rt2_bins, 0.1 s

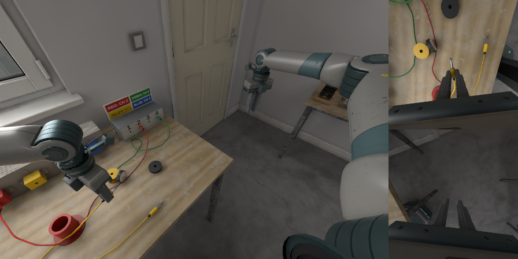R 675 -539 107, 0 0 -100, 0 -100 0, 24. L 446 157 90, 0 0 -100, -76 -65 0, 12. Base. Camera 134 -30 593, 69 -25 -68, -34 -94 0

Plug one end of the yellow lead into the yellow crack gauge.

0 128 128 128 128 128 128 206 131 139 128 127 128 142 254 128 128 128
